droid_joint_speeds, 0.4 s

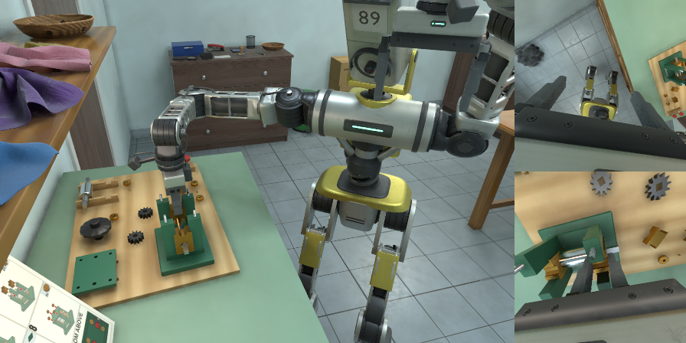R joints 65 83 -59 109 -91 97 -107, 371 -412 936, 0 0 -100, -74 -68 0, 26. L joints 160 4 -140 56 -17 110 -148, 392 94 1305, 0 0 -100, 0 -100 0, 110. Torso joints 369. Base. Camera 969 80 1486, -78 -35 -51, -40 91 0

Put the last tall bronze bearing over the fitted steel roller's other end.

[-0.04, 0.01, -0.02, 0.01, -0.02, -0.06, 0.00, 1.00, 0.00, 0.00, 0.00, 0.00, 0.00, 0.00, 0.00, 0.00, 0.000, 0.000, 0.000, 0.000]
